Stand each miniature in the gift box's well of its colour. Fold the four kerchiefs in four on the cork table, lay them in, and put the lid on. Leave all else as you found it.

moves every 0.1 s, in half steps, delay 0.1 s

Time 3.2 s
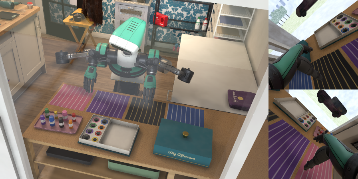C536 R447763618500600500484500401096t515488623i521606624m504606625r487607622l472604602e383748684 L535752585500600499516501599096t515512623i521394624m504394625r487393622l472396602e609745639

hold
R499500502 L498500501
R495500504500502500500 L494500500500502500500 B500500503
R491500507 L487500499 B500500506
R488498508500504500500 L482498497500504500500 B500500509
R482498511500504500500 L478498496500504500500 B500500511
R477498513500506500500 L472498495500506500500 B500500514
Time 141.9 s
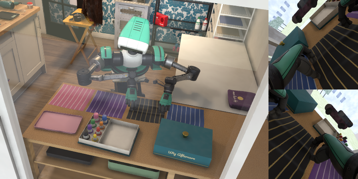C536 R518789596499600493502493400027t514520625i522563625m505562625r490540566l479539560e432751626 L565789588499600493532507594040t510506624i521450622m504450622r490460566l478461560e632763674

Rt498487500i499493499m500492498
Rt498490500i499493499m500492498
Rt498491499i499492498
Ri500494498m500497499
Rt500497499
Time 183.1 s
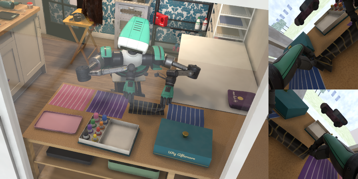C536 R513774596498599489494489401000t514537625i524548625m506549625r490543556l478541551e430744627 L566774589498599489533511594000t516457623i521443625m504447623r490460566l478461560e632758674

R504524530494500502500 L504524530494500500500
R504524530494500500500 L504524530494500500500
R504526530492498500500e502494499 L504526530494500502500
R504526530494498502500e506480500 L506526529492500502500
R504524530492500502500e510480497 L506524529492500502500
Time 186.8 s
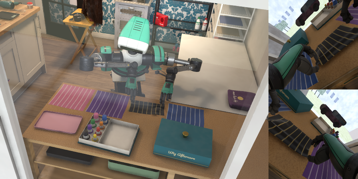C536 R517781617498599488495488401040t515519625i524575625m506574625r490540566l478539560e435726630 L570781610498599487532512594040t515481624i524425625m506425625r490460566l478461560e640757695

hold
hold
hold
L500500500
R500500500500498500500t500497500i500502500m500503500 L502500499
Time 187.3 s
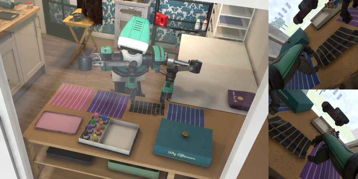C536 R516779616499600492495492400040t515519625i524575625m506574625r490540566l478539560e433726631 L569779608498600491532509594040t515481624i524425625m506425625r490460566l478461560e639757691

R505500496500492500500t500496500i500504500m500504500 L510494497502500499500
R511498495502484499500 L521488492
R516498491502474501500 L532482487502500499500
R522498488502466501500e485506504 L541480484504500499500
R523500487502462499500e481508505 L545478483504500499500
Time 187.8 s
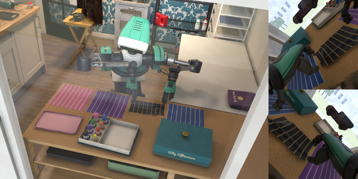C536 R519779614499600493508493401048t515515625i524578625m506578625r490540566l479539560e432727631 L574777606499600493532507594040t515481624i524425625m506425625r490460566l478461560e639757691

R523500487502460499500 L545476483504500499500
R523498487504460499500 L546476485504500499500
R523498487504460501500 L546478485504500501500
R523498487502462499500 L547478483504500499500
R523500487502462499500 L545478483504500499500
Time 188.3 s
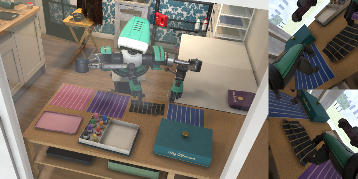C536 R525779611500600496541497409048t515515625i524579625m506578625r490540566l479539560e428730631 L586771603499600497532503595040t515481624i524425625m506425625r490460566l478461560e640755692

R523500485502462499500 L541478484504500499500
R522500488504462501500 L536482486504500499500
R522502490504462501500e497512497 L526486491
R522502490502460499500e501508498 L519490495502500499500
R522504490502460499500 L512494497
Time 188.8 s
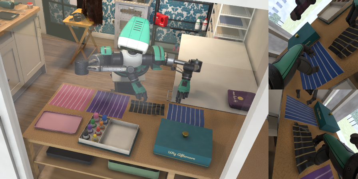C536 R531779608500600499569500427048t515515625i524579625m506578625r490540566l479539560e427734630 L594767599500600500533500594040t515481624i524425625m506425625r490460566l478461560e639755690

R524506489502462499500 L504496499
R526510489501462498500
R528512488499462498500
R526514491499462498500
R523514492499462498500
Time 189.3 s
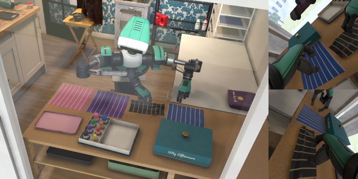C536 R537782605500600500589500455048t515515625i524579625m506578625r490540566l479539560e430738628 L595767599500600500533500595040t515481624i524425625m506425625r490460566l478461560e639755690

R519514493499460498500
R517516493498462499500
R517524495498472501500
R515530496500484500500e516516491
R510530497e509510495 Le501494502
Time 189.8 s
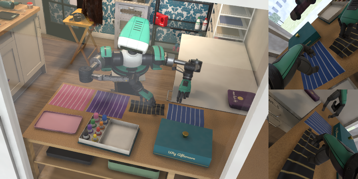C536 R542786603501600500598499483048t515515625i524579625m506578625r490540566l479539560e435745625 L595767599500600500533500595040t515481624i524425625m506425625r490460566l478461560e639755690

R502526499500498500500e502506499
R498514501
R499506502
hold
hold
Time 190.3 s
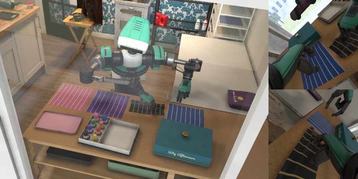C536 R543791603501600500599499484048t515515625i524579625m506578625r490540566l479539560e436746625 L595767599500600500533500595040t515481624i524425625m506425625r490460566l478461560e639754690

hold
R501502502
R500506500
R500508500
R500508500
hold
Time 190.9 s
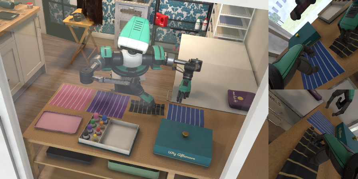C536 R543792603501600500599499484048t515515625i524579625m506578625r490540566l479539560e436747625 L595767599500600500533500595040t515481624i524425625m506425625r490460566l478461560e639754690

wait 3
R498500501
R498502501
hold
hold
R500502500499500498500t500506500i500495500m500495500
R500500500
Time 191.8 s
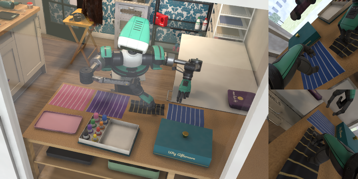C536 R543793603500600500599499484048t515516624i524579625m506578625r490540566l479539560e436747625 L595767599500600500533500595040t515481624i524425625m506425625r490460566l478461560e639754690

Rm500495500
Rt500506500i500496500m500495500
Ri500496500m500495500
Rt500505499i500496500m500495500
Rt500506499i500496500m500495500
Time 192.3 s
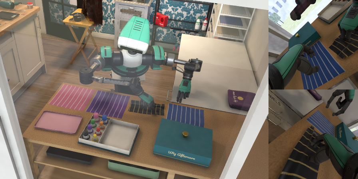C536 R543793603501600500599499484035t515521625i524571625m506570625r490540566l479539560e435747625 L595767599500600500533500595040t515481624i524425625m506425625r490460566l478461560e639754690

Ri500496500m500495500
Rt500504500i500496500m500495500
Rt500503500i500496500m500495500
Rt500504500i500496500m500495500
Rt500504500i500496500m500495500
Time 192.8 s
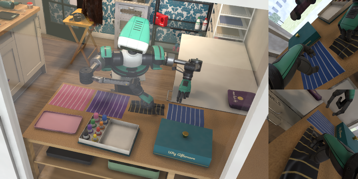C536 R543793603501600500599499484023t515526624i524565625m506562625r490540566l479539560e435747625 L595767599500600500533500595040t515481624i524425625m506425625r490460566l478461560e639754690

Rt500505500i500496500m500495500
Rt500505500i500496500m500495500
Rt500505500i500496500m500495500
Rt500505500i500496500m500495500
Rt500506500i500495500m500495500
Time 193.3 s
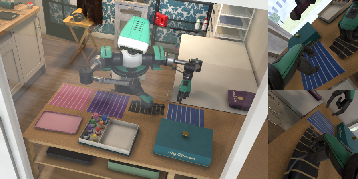C536 R543793603501600500599499484011t515531625i524559625m506554625r490540566l479539560e435747625 L595767599500600500533500595040t515481624i524425625m506425625r490460566l478461560e639754690

Rt501506500i500495500m500494500
Rt501507500i500495500m500495500
Rt501507499i500495500
Rt500508499i500495499
Rt500509499i500495499
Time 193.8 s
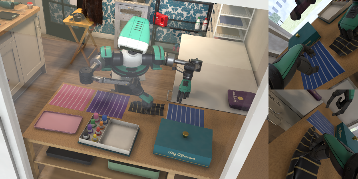C536 R543793603501600499599499484000t515536625i524552626m507548626r490540566l479539560e435747625 L595767599500600500533500595040t515481624i524425625m506425625r490460566l478461560e639754690

hold
Rt500507499
Rt500505498i499499499m500497498
Rt500503498i499500500m500499499
Rt500492500i500510502m501511501
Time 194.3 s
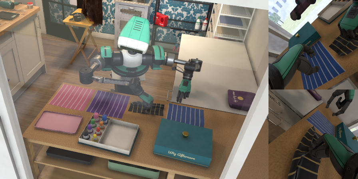C536 R543793603501600499599499484000t515541626i525549625m507548626r490540566l479539560e435747625 L595767599500600500533500595040t515481624i524425625m506425625r490460566l478461560e639754690

R498502501499500498500t500480500i501522501m501521501
Rt499475500i500526500m500525501
R496502501t500477499i499523499m498521499
Rt500481498i498517497m498519497
Rt500487498i499505499m499511498
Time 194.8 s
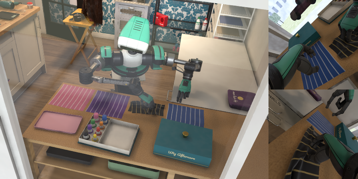C536 R542793603502600499599498484038t515521625i524575626m507572626r490540566l479539560e435747625 L595767599500600500533500595040t515481624i524425625m506425625r490460566l478461560e639754690

R496500501t500491499i500499500m500502500
R496500501499500498500t500503501i500498501
Rt500512501i500497500m501495500r500500498l500500498
R498500501t501516500i500496500m500495500r500500497l501500497
R498500501r500500497
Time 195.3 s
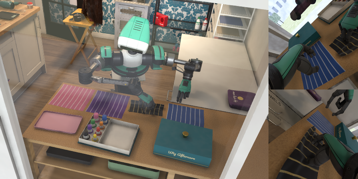C536 R542793603503600499599497484052t515512624i523579625m506580625r490540565l478539559e434748625 L595766599500600500533500595040t515481624i524425625m506425625r490460566l478461560e639754690

Rt500497501i500501501m500501501r500500502l500500502
R498500501501500498500t499492501i500502500r500500502l500500502
Rt499491501r500500502
Rt499492500r500500501l500500501
R498502501
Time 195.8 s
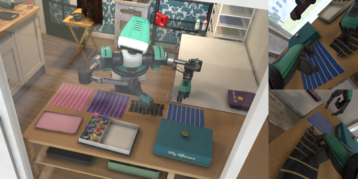C536 R541793603503600500599497484046t515517624i523578625m506579626r490540565l479539559e433748626 L595767599500600500533500595040t515481624i524425625m506425625r490460566l478461560e639754690

Rt500495500
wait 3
Rt500498500
R498498501 L498500501500502500500t500505500i500496500m500496500
R498486501t501499500 L492500502500510500500t500510500i500490500m500490500
R497472497499500502500 L485502506500518500500t500515500i500485500m500485500
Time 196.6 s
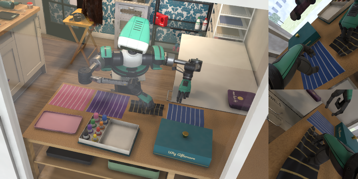C536 R541792603503600500599497484050t515513624i523578625m506579626r490540566l478539560e433748626 L595767599500600500534500594045t515483624i524423625m506423625r490460566l478461560e639754690

R493456490499500504500t500502500 L476504511500526500500t500517500i500483500m500483500
R486452481500500506500 L471506514500532500500t500518500i500483500m500483500
R479458469t500502500 L469508515500536500500t500514500m500487500
R474470459 L471508514500536500500i500496500
R471478454t500501500 L471506514501536502500i500497500
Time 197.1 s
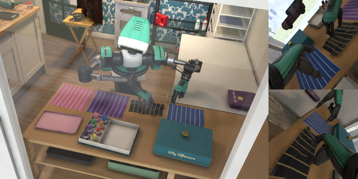C536 R538783599500600499599500484049t515514624i523578625m506579626r490540566l478539560e433744626 L589768602500600500556500583095t515508624i524399625m506398626r490460566l478461560e639755689

R471480454e494494502 L471506514501536502500
R472482458e496492501 L469506515500536500500
R475486463 L468506513500536500500
R482488472 L468504513500536500500
R489492482 L471508514501536502500
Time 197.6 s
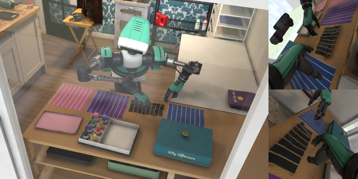C536 R531778588501600500599499484048t515515624i523578625m506579626r490540566l478539560e432744626 L581770605500600500579500561096t515509624i524396625m506397626r490460566l478461560e638757686

L470508512501536502500e493502483
R499498498 L470510512500534500500
L466512512500534500500
L460518513500536500500
L456522512502536499500
